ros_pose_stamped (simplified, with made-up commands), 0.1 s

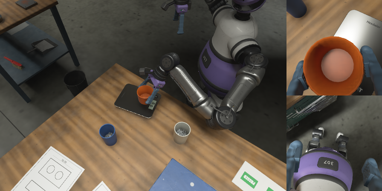R 376 22 307, 0 0 -100, 0 -100 0, 100. L 576 295 129, 54 15 -83, 25 -97 -1, 85. Camera 620 863 897, -4 -59 -81, -99 10 -3
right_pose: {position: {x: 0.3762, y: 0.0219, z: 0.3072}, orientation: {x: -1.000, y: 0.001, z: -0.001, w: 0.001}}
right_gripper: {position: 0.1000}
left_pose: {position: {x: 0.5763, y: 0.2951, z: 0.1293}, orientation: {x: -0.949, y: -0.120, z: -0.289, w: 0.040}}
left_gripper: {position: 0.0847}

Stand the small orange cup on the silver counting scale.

right_pose: {position: {x: 0.3761, y: 0.0219, z: 0.3072}, orientation: {x: -1.000, y: 0.001, z: 0.000, w: 0.001}}
left_pose: {position: {x: 0.6057, y: 0.2646, z: 0.1068}, orientation: {x: -0.950, y: -0.105, z: -0.291, w: 0.032}}
left_gripper: {position: 0.0791}
